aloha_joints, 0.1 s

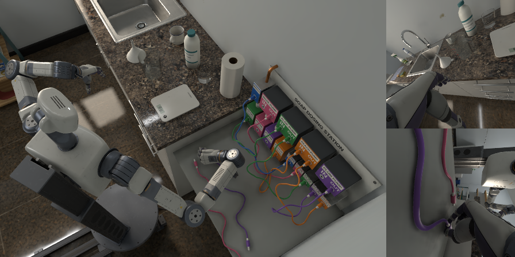R joints -2 53 12 87 112 -104 -155, 409 -392 12, 51 57 -64, -75 66 0, 4, tips 14 34 125, 15 62 127, 7 44 74, -10 40 66, -21 39 60. L joints 93 60 -60 140 79 -102 75, 401 199 272, 0 0 -100, -100 0 0, 96, tips 15 12 123, 21 -106 124, 4 -106 125, -13 -107 122, -28 -104 102. Torso joints 633. Base. Camera -152 -688 1375, 42 26 -87, 47 -88 -4
[1.623, 1.044, -1.043, 2.443, 1.385, -1.788, 1.303, 1.00, 0.015, 0.012, 0.123, 0.021, -0.106, 0.124, 0.004, -0.106, 0.125, -0.013, -0.107, 0.122, -0.028, -0.104, 0.102, -0.033, 0.919, 0.205, 1.519, 1.950, -1.810, -2.699, 0.04, 0.014, 0.034, 0.125, 0.015, 0.062, 0.127, 0.007, 0.044, 0.074, -0.010, 0.040, 0.066, -0.021, 0.039, 0.060, 0.633, 0.000, 0.000, 0.000]

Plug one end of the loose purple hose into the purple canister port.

[1.624, 1.046, -1.042, 2.444, 1.387, -1.788, 1.302, 1.00, 0.015, 0.012, 0.123, 0.021, -0.106, 0.124, 0.004, -0.106, 0.125, -0.013, -0.107, 0.122, -0.028, -0.104, 0.102, -0.043, 0.938, 0.235, 1.569, 1.961, -1.798, -2.639, 0.00, 0.018, 0.058, 0.115, 0.020, 0.035, 0.115, 0.007, 0.044, 0.072, -0.010, 0.040, 0.064, -0.021, 0.039, 0.057, 0.633, 0.000, 0.000, 0.000]
